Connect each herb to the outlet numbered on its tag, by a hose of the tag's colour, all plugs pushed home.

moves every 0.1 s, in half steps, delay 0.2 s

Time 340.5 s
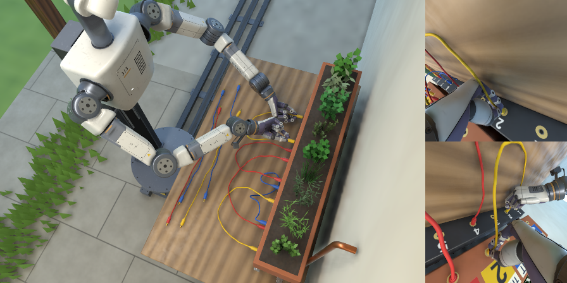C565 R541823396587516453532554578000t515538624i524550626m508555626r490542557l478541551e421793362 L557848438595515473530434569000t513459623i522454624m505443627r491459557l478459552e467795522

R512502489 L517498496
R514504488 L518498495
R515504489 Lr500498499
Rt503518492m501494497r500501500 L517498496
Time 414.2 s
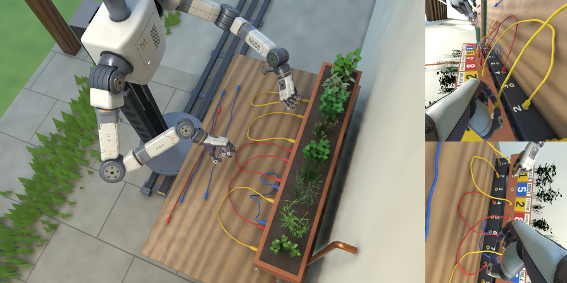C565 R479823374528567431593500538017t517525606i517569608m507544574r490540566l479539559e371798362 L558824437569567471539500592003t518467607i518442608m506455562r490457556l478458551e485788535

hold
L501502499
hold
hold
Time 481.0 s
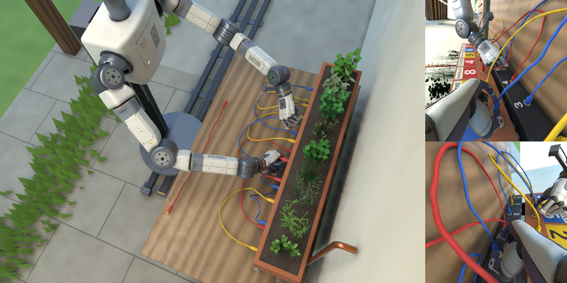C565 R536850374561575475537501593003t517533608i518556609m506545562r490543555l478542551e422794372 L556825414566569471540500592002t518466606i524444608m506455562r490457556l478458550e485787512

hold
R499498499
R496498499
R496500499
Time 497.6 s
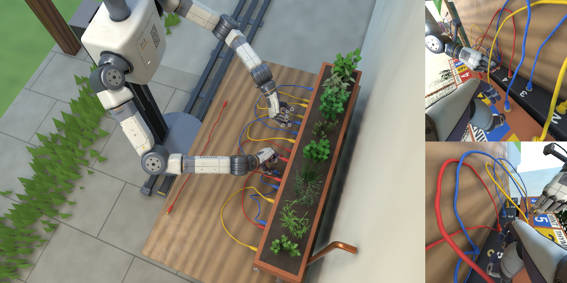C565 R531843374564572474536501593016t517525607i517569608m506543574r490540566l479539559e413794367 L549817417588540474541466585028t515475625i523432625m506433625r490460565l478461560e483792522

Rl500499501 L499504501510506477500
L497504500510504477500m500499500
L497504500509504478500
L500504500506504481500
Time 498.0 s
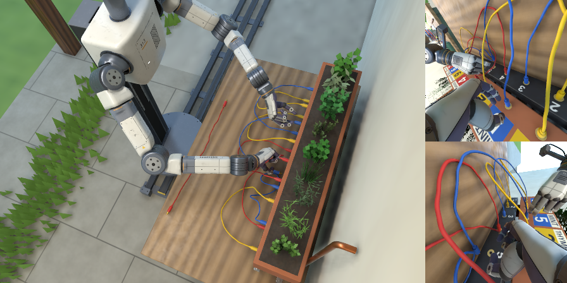C565 R531843374564572474536501593016t517525607i517569608m506543574r490540566l479539560e413794367 L549817417592529473538455581025t515474624i523433625m506433625r490460566l478461560e482792523

L501508501505504486500
L503516500
Rl500501499 L504520498
L504522498500500500500
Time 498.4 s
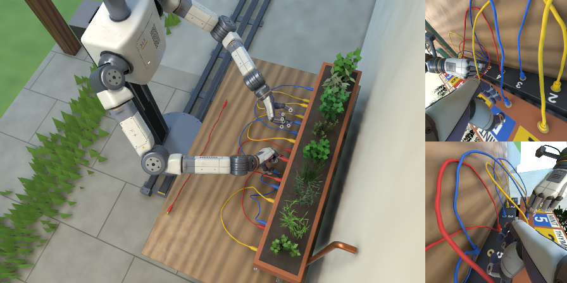C565 R531843374564572474536501593016t517525607i517569608m506543574r490540566l479538560e413794367 L549818417594517471533446577026t515473624i523433625m506433625r490460566l478461560e481794523

L504524498t500495500i500505500m500505500
L504522498
L504518498t500495500i500505500m500505500
Lt500496500i500505500m500505500
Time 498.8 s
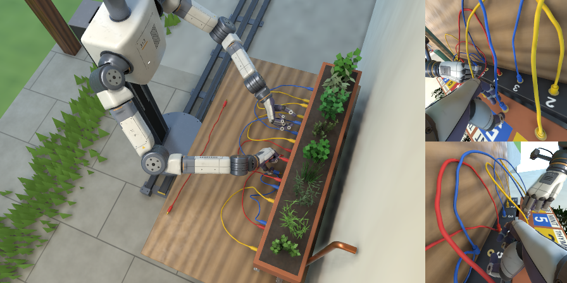C565 R531843374564572474536501593016t517525607i517569608m506543574r490540566l479539559e413794367 L550822417594517471533446577024t515472624i524434625m506434625r490460566l478461560e480795522

Lt500496500i500505500m500505500
L500500500t499496500i500506500m500505500
Lt499496500i500506500m500505500
Rl500500501 Lt500496500i500506500m500505500
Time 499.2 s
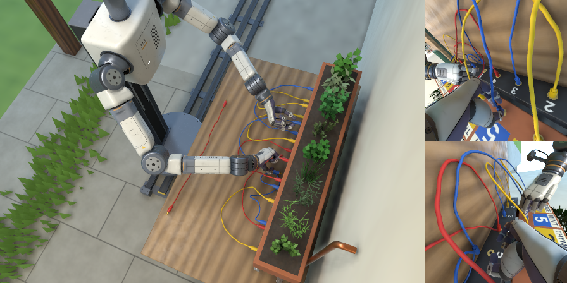C565 R531843374564572474536501593016t517525607i517569608m506543574r490540566l479539559e413794367 L550824416594517471533446577011t516466624i524441626m506441625r490460566l478461560e479796521

Lt500495500i500505500m500500499
Lt501493497i499503498m500503498r500500499l500500499
Lr500500498l501500498
L501496501t500492497i499503498m500507498r500500497
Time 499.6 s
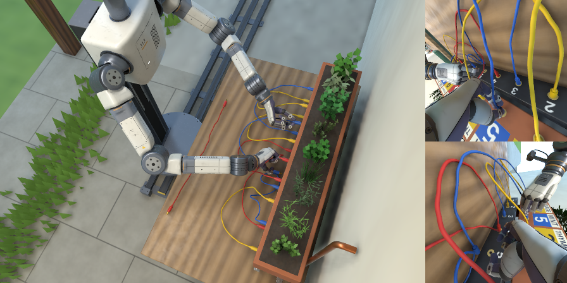C565 R531843374564572474536501593016t517525607i517569608m506543574r490540566l479539560e413794367 L550824416594517471533446577002t515463625i524448626m506443625r490460566l478461560e479796521

Rl500499500 L503492503t501491498i500504499r500500497l501499498
L507492501t501490497m499508497r500500497l500500498
L511496499t501489497i499504499r500500497l500500498
L515500498t501489496m499509496l500500498
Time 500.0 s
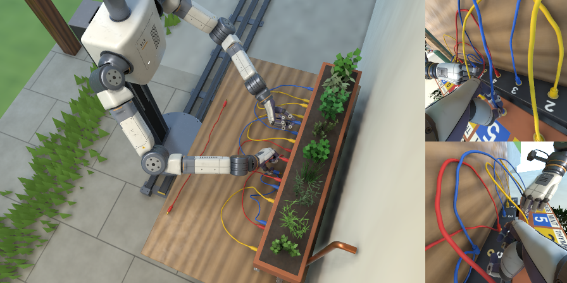C565 R531843374564572474536501593016t517525607i517569608m506543574r490540566l479539560e413794367 L550824417594517471533446577000t516461624i524449625m507443626r491460563l479461557e480795521

L518502498t501488496i498504499m500510496r499499498l500499498
R503502500l500501500 Lt501487496i499505498
L518502500501498499500t501486495m500511495l500499499
Li498506498m499512495r500499499l500499499
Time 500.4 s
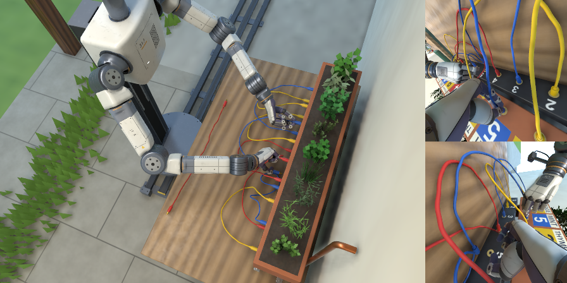C565 R530843374564572474536501593016t517525607i517569608m506543574r490540566l479538560e413794367 L551823416594517471534446577000t516460624i523450625m506443626r490460561l479460555e480794521

Lt501485494i498506498r500499498
Lt501484493i498507497m499513494l500500499
L519504503t501483493m500514494r500499498l500500499
L520504505t501482492l500500499
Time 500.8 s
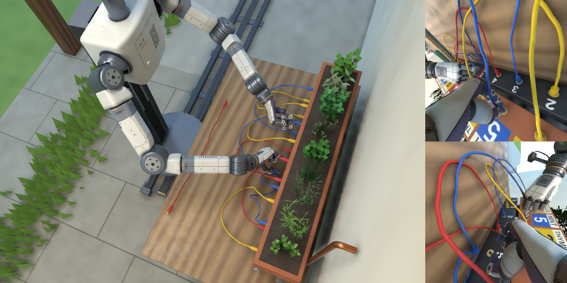C565 R530843374564572474536501593016t517525607i517569608m506543574r490540566l478539560e413794367 L551823416594516471533445577000t516459624i523451625m506442626r490459559l478459554e480795521

L524506503t501481492i497507497m499515493r500499499l501499499
L530506503
L537506501
L542504498
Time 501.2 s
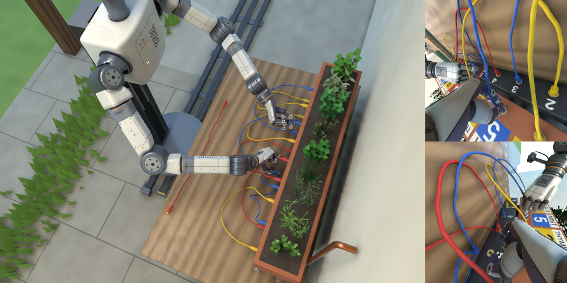C565 R530843374565572474536501593016t517525607i517569608m506543574r490540566l478539560e413794367 L551823416594516470534445577000t516458623i523452624m507441627r490458557l478459552e481794521

L537504498i498508496r500499499l500500499
L537504501
L534504498
L534502495
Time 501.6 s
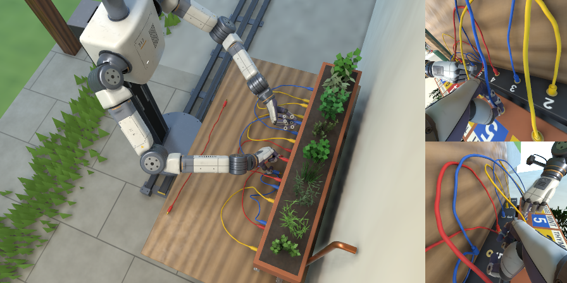C565 R530842375565572474536501593016t517525607i517569608m506543574r490540566l478539560e413794367 L553824416594516470534445577000t515458623i522452624m506441627r490457557l478458552e482793520

L532506494
L532510494
L534508495
L534506495t502482492i499505497
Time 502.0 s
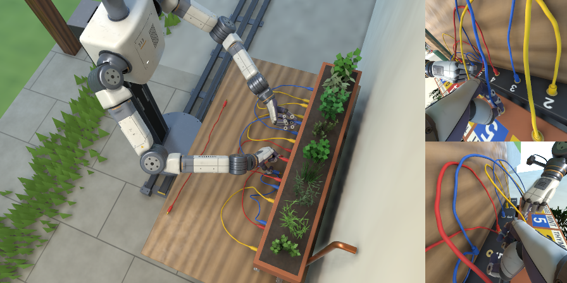C565 R530842375565572474536501593016t517525607i517569608m506543574r490540566l478539560e413794367 L553824416594516470534445577000t515458623i523453624m506441627r490457556l478458551e481793520

Lt502481492i498506497
Lt502485494i499504498m500514494
L532506497t501490497i499501500m500511496r500501501l500500501
Lt501492498r500501502l500501502
Lt500496499i500499501m500509497r500501503
L524504497r500501503l501501503
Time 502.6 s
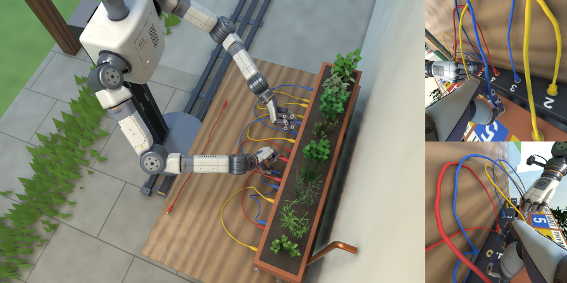C565 R530842375565572474536501593016t517525607i517569608m506543574r490540566l478539560e413794367 L553824416594516470533445577000t515459623i523453624m506441627r490458557l478458552e481793520

L517502496l501500502
L513502498t500500499i501494501m500505497r500500502l500500502
L510502498t500508501i502486502m500497498r500501504l500500502
L508502497t499514501i501481501m500492498r500501505
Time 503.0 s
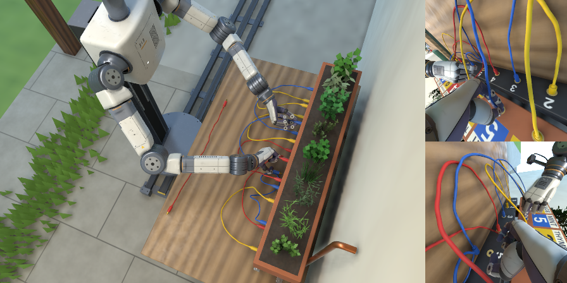C565 R530843375564572474536501593016t517525607i517569608m506543574r490540566l478539560e413794367 L553824416594516471533445577000t516459623i523453624m506441627r490459560l479459555e481794520

Lt499514501i501481502m500492499r500501505l501502503
Rl501500499 Li500484501m500493500r500500502l501502503
L500500500t500503500i500495500m500498500
Li500500501
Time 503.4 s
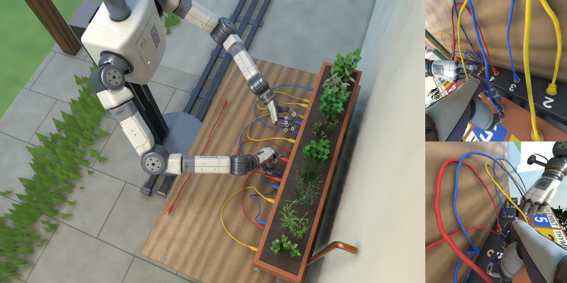C565 R531843374564572474536501593016t517525607i517569608m506543574r490540566l479539560e413794367 L554824416594516472533445577026t515473624i524432625m506432625r490460566l479461558e481794520

L496498502i500502500m500501500
Rl500499500 L486486504
L476472506
L474462509
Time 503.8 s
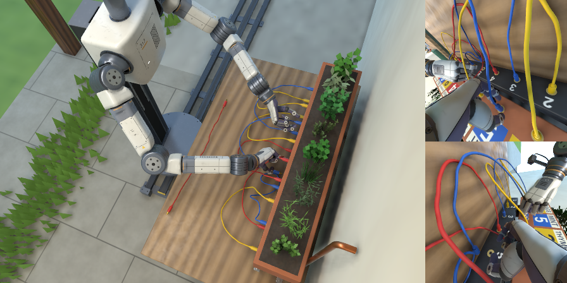C565 R531843374564572474536501593016t517525607i517569608m506543574r490540566l479539559e413794367 L553823416594516471533445577027t515474624i524432625m506432625r490460566l479461559e481794521

L476460508
L486474506
hold
hold
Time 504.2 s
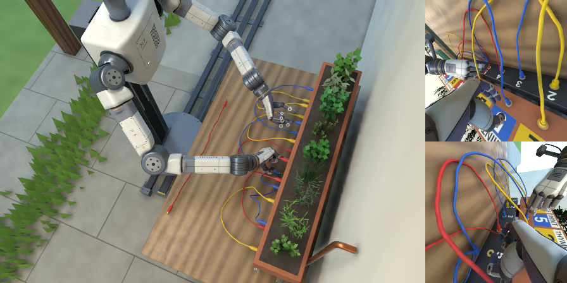C565 R531843374564572474536501593016t517525607i517569608m506543574r490540566l479538559e413794367 L548815418594516471533445577027t515474624i524432625m506432625r490460566l479461559e481794524

Rl500501500
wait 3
L501502499
hold
hold
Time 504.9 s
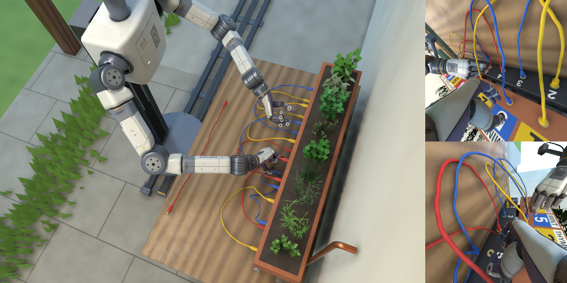C565 R531843374564572474536501593016t517525607i517569608m506543574r490540566l479539559e413794367 L548815418594516472533445577027t515474624i524432625m506432625r490460566l479461559e481794524

hold
R493512499501500499500t500501499i500498499
R484526499500500497500t501504499i501496498m500500499r500500499l500500499
R476538500500500494500t500501499i500498499m500500501r500500501l500499500
R475542501501500493500t500503499i500497499m500500499r500500499l500500499
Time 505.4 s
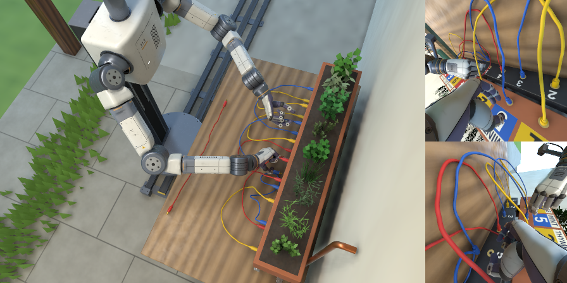C565 R530845374565572474536501593015t517526606i517568608m506543574r490540566l479539559e412796367 L548816418594516471533445577027t515474624i524432625m506432625r490460566l479461559e481794524

R479544500500500494500t500502501i500498501m500500501r500500501l500500501
R487540499t500501500i500499500m500501500r499500500l501500500
R494532500t500502501i500497501m500500501r500500501l500500501
R499524501501500499500t500503500i500496500
